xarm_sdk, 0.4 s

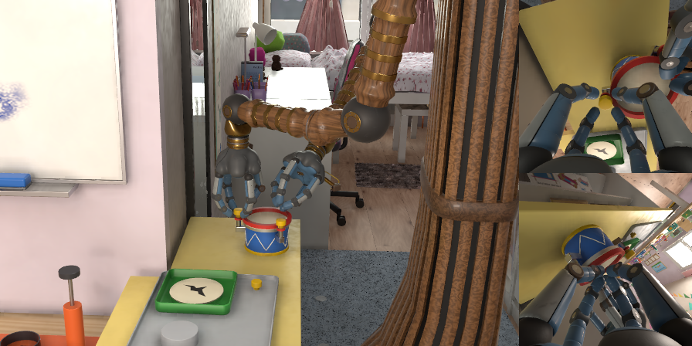R 361 -79 120, 41 72 -55, 27 48 83, 11, tips 0 -15 179, 16 0 179, 0 16 179, -15 0 179. L 480 -32 114, 0 0 -100, -79 -61 0, 39, tips 0 29 178, 29 0 179, 0 -29 179, -29 0 179. Camera 209 1738 829, 11 -94 -32, -99 -12 0
right.set_servo_cartesian([361.0, -78.7, 120.1, 123.5, -0.1, 150.2])
right.set_gripper_position(50)
right.move_thumb(0.0, -15.4, 178.8)
right.move_index(15.7, 0.3, 178.6)
right.move_middle(0.3, 15.6, 178.9)
right.move_ring(-15.1, -0.3, 178.6)
left.set_servo_cartesian([479.9, -32.0, 114.1, 179.9, 0.1, -52.5])
left.set_gripper_position(171)
left.move_thumb(0.0, 29.5, 178.3)
left.move_index(29.2, 0.0, 178.7)
left.move_middle(0.0, -29.5, 178.6)
left.move_ring(-29.4, 0.1, 178.5)

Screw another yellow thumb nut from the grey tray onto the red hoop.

right.set_servo_cartesian([361.1, -78.8, 118.5, 123.5, 0.0, 150.2])
right.set_gripper_position(79)
right.move_thumb(0.0, -21.7, 181.5)
right.move_index(16.0, 0.3, 178.8)
right.move_middle(0.3, 16.0, 179.1)
right.move_ring(-15.4, -0.4, 178.8)
left.set_servo_cartesian([479.6, -32.4, 113.8, 180.1, 0.0, -8.3])
left.move_thumb(0.0, 28.9, 178.3)
left.move_index(28.2, 0.0, 178.7)
left.move_middle(0.0, -28.5, 178.7)
left.move_ring(-29.1, -0.1, 178.1)
